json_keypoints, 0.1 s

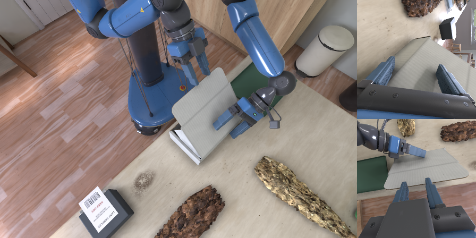R 454 -40 988, 53 11 -84, 20 -98 0, 40. L 606 -19 833, 2 -79 -61, -45 -55 70, 93. Base. Camera 700 -264 1440, -33 19 -92, 54 84 -2
{"right": {"points": [390.2, -53.5, 1088.4, 448.2, -10.8, 987.7, 460.4, -70.0, 987.8]}, "left": {"points": [604.3, 75.9, 906.2, 581.2, -50.3, 872.5, 631.8, 12.5, 792.9]}, "base": [0.0, 0.0, 0.000]}

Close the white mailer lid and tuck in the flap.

{"right": {"points": [394.7, -52.1, 1079.9, 453.0, -9.9, 979.2, 464.7, -69.2, 979.3]}, "left": {"points": [604.2, 75.7, 906.0, 580.9, -50.5, 872.1, 631.7, 12.4, 792.7]}, "base": [0.1, 0.2, 0.000]}
